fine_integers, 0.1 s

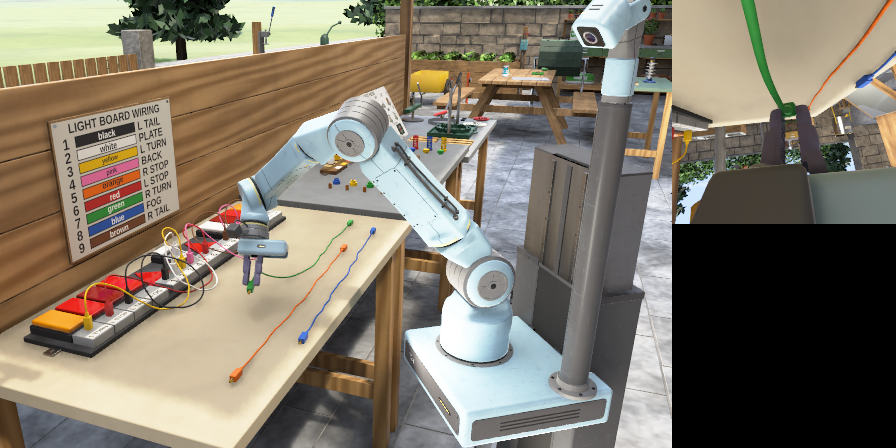R 530 -140 916, 20 54 -82, -94 34 -1, 12. Base. Camera 631 1047 1460, -23 -91 -33, -97 24 0
53022,-13986,91642,-14949,21195,4709,1163,0,0,0

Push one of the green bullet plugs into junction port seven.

53412,-17539,93626,-17754,21265,4071,0,-7,-4,-1
